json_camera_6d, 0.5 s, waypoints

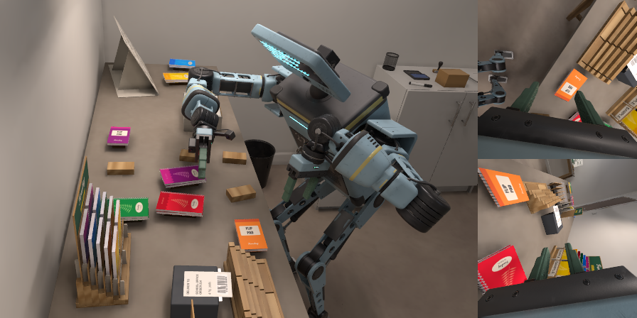R -108 34 1252, 1 77 -64, 11 -63 -77, 30. L 161 102 1191, -28 87 41, -80 2 -60, 70. Base. Camera 882, 10 -84 -53
{"right": {"position": [-0.108, 0.034, 1.252], "rotation": [0.993, 0.062, 0.098, 0.115, -0.633, -0.766], "gripper": 0.030}, "left": {"position": [0.161, 0.102, 1.191], "rotation": [0.529, 0.499, -0.686, -0.799, 0.022, -0.601], "gripper": 0.070}, "base": [0.000, 0.000, 0.000]}

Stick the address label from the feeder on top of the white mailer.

{"right": {"position": [-0.108, 0.034, 1.253], "rotation": [0.993, 0.062, 0.097, 0.114, -0.633, -0.766], "gripper": 0.030}, "left": {"position": [0.161, 0.102, 1.191], "rotation": [0.530, 0.498, -0.687, -0.799, 0.022, -0.600], "gripper": 0.070}, "base": [0.037, 0.066, 0.078]}
